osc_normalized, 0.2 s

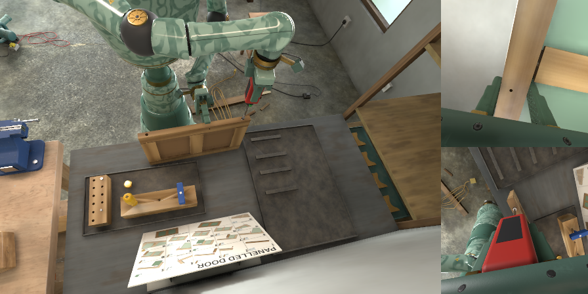R 490 78 411, 0 0 -100, 80 -61 0, 42. L 421 -37 234, 91 -42 -1, 0 0 -100, 39. Base. Camera 743 -330 961, -27 34 -90, 62 78 11

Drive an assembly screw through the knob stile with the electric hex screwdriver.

[0.000, 0.000, 0.000, 0.000, 0.000, 0.000, 0.40, 0.000, 0.000, 0.000, 0.000, 0.000, 0.000, 0.47, 0.000, 0.000, 0.000]
